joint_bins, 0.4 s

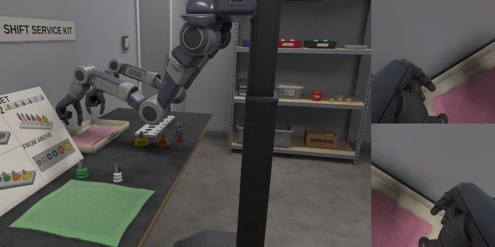R joints -29 43 38 71 -14 -72 -8, 629 -108 97, -5 13 -99, 100 3 -4, 25, tips 15 19 124, 15 75 126, 6 43 74, -10 40 66, -22 39 59. L joints -16 39 9 70 -3 -73 8, 629 81 97, -5 -13 -99, -100 3 4, 25, tips 15 -19 125, 15 -75 125, 6 -43 74, -10 -41 65, -21 -39 59. Torso joints 620. Base. Camera -73 1144 448, 20 -94 -28, -98 -21 1

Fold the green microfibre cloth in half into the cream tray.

96 92 137 210 135 93 132 68 128 128 128 128 128 128 128 128 128 128 128 128 128 128 128 123 90 127 210 126 91 129 66 128 128 128 128 128 128 128 128 128 128 129 128 128 128 128 128 128 128 128
